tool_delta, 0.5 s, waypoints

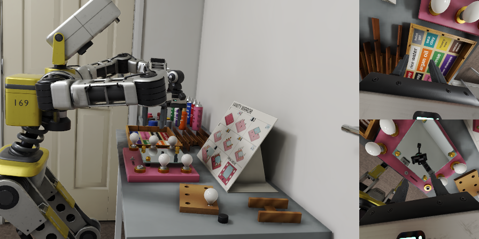R -76 258 1260, 0 100 0, 93 0 -36, 58. L -10 307 1560, -1 100 0, -98 -1 -21, 52. Base. Camera 430, 2 18 98, 100 -8 0

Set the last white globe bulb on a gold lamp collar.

R384649532500500454500 L500500500 B500500500
